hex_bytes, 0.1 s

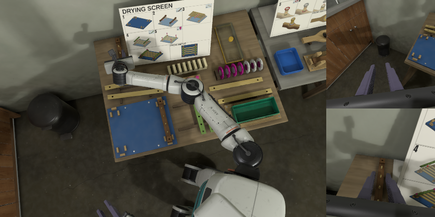R -228 1055 557, -18 64 74, 97 0 23, 31. L -231 946 -150, -58 68 45, 61 0 79, 31. Base. Camera 1921, -1 97 25, 100 1 0

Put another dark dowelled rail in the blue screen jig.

7B480A864800800800C15800800800800800800C1F800800800
